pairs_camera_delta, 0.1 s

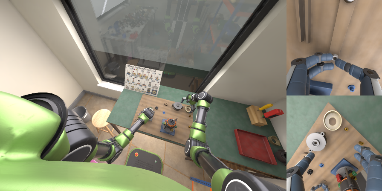R 399 101 881, 2 60 80, 47 71 -53, 101, tips 0 -60 146, 12 58 147, -12 59 146. L 76 220 968, 12 59 79, 16 -80 58, 3, tips 0 10 129, 12 -12 131, -12 -7 130. Base. Camera 947, 0 -57 -82

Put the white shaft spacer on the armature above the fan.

R: position x=+0 y=+0 z=+0 thumb thumb_x=+0 thumb_y=+0 thumb_z=+0 index index_x=+0 index_y=+0 index_z=+0 middle middle_x=+0 middle_y=+0 middle_z=+1 | L: position x=+0 y=-3 z=-5 grip=-3 thumb thumb_x=+0 thumb_y=-2 thumb_z=-1 index index_x=+0 index_y=+4 index_z=-2 middle middle_x=+0 middle_y=+0 middle_z=+0 | base forward=+0 left=+0 turn_left=+0.0
